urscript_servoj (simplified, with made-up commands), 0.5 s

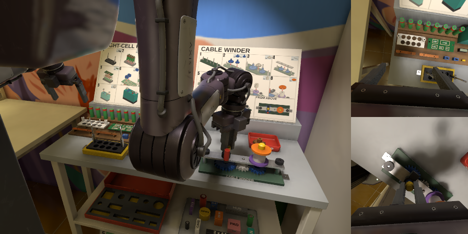R joints -13 0 13 107 38 -95 88, 351 -350 86, 0 0 -100, 67 -74 0, 19. L joints -20 1 -2 127 0 -87 1, 409 218 184, 34 0 -94, 0 -100 0, 110. Torso joints 882. Base. Camera -238 -291 457, 89 16 -43, 19 -98 1
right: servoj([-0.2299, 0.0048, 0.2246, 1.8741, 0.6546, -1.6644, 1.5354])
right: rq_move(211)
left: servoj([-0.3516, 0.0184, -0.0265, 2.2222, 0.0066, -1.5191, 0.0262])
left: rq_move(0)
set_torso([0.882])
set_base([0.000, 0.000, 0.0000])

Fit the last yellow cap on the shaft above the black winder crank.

right: servoj([-0.2199, -0.0183, 0.2395, 1.8418, 0.6504, -1.6308, 1.5186])
right: rq_move(255)
left: servoj([-0.3493, 0.0203, -0.0284, 2.2205, 0.0071, -1.5201, 0.0282])
